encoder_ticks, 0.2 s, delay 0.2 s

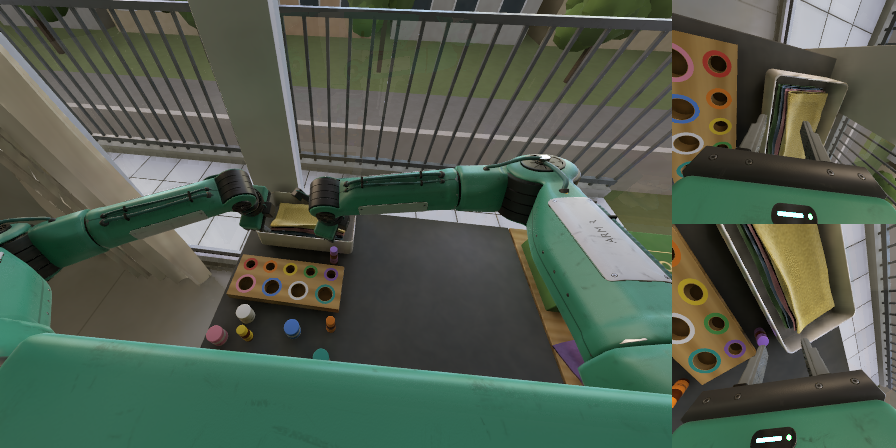R joints 80 10 -102 98 60 -82 19, 552 49 147, 31 -5 -95, 91 -28 31, 50. L joints 56 54 -73 116 50 -77 -31, 567 248 153, 37 -3 -93, 93 -4 37, 50. Torso joints 640. Base. Head 5 52. Camera 130 9 722, 61 5 -79, 9 -100 0
2958,2166,893,3159,2726,1117,2269,50,2688,2661,1220,3367,2616,1177,1695,50,640,0,0,2048,2105,2640

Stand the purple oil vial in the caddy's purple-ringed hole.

2920,2162,927,3133,2751,1086,2413,46,2688,2661,1220,3367,2615,1178,1696,50,641,0,0,2048,2106,2640
